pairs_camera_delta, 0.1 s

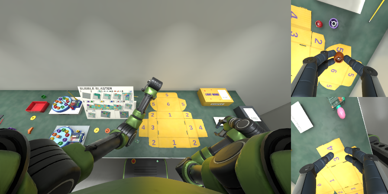R 481 220 644, 0 58 81, -34 77 -55, 26, tips 0 -23 146, 12 21 147, -12 21 147. L 52 -2 836, 1 60 80, -17 -79 59, 18, tips 0 18 145, 12 -17 147, -12 -17 147. Base. Head 0 54. Camera 1565, 0 -58 -81

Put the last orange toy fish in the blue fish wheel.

R: position x=+0 y=+0 z=+0 rotation rx=+0.0 ry=+0.1 rz=+0.0 grip=-1 thumb thumb_x=+0 thumb_y=+0 thumb_z=+0 index index_x=+0 index_y=+0 index_z=+0 middle middle_x=+0 middle_y=+0 middle_z=+0 | L: position x=-17 y=+25 z=-59 rotation rx=-0.6 ry=-0.1 rz=+0.1 grip=-15 thumb thumb_x=+0 thumb_y=-4 thumb_z=-2 index index_x=+0 index_y=+5 index_z=-1 middle middle_x=+0 middle_y=+4 middle_z=-1 | base forward=+0 left=+0 turn_left=+0.0
